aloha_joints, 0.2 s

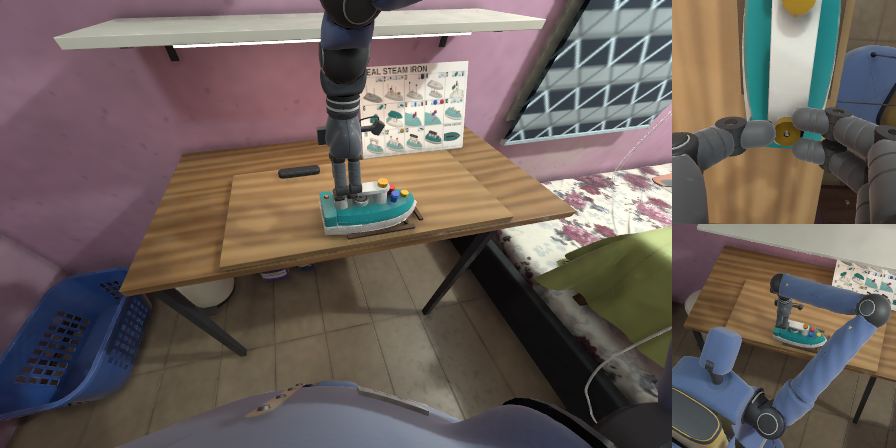R joints 133 21 -111 125 -63 30 0, 559 7 132, 0 0 -100, -97 -24 0, 14, tips 0 -19 158, 15 16 160, -15 18 161. Torso joints 465. Base. Head 3 48. Camera 133 0 479, 67 3 -74, 5 -100 0
[2.319, 0.361, -1.932, 2.175, -1.107, 0.524, -0.008, 0.09, 0.000, -0.019, 0.158, 0.015, 0.016, 0.160, -0.015, 0.018, 0.161, 0.465, 0.000, 0.000, 0.000, 0.045, 0.837]

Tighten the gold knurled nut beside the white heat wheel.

[2.299, 0.370, -1.910, 2.176, -1.132, 0.518, 0.413, 0.00, 0.000, -0.012, 0.153, 0.015, 0.010, 0.157, -0.015, 0.009, 0.156, 0.466, 0.000, 0.000, 0.000, 0.045, 0.836]
